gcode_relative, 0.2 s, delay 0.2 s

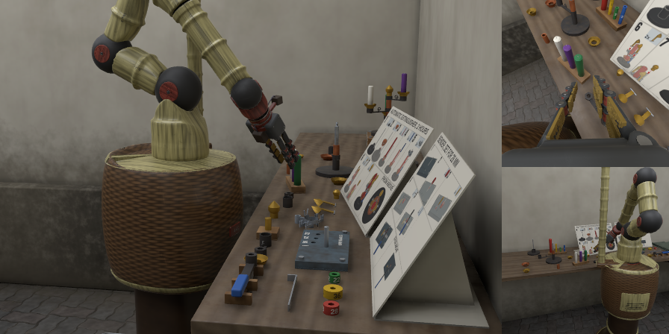R 263 204 122, 13 66 -74, 98 -21 -1, 35. Camera 945 -1457 499, -42 88 -22, 90 43 -1

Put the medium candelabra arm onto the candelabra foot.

G91 G1 X0.8 Y-0.5 Z-9.0 A-0.3 B0.0 C0.3 S34.6
